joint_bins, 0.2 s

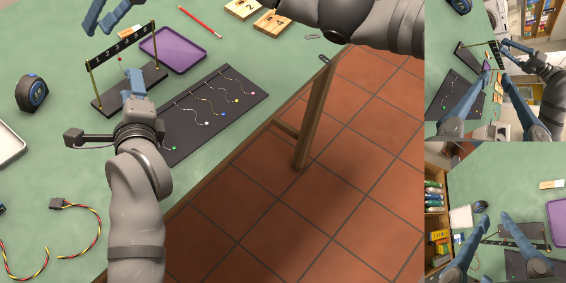R joints 67 4 -31 44 69 -84 50, 818 -66 156, 46 39 -80, -3 -89 -45, 28. L joints 30 27 -43 107 -163 40 75, 644 7 156, 74 -62 -26, -2 -41 91, 30. Camera 176 349 748, 38 -46 -80, -77 -64 1

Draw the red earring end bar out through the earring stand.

117 140 131 175 141 95 161 57 128 128 128 128 128 128 128 62
